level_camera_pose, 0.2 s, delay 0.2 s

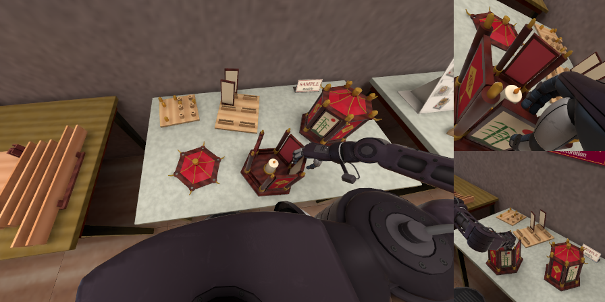R 276 513 220, -2 100 -4, -82 1 58, 34, tips 13 16 105, 20 63 106, 6 63 105, -8 34 55, -18 32 50. Base. Camera 692, 0 88 47, 100 0 0
R569628305498600496418501558034t500500500i500500500m500500500r500500500l500500500 B500500500

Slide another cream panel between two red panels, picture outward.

R569618305t500499500i500501501m500500501
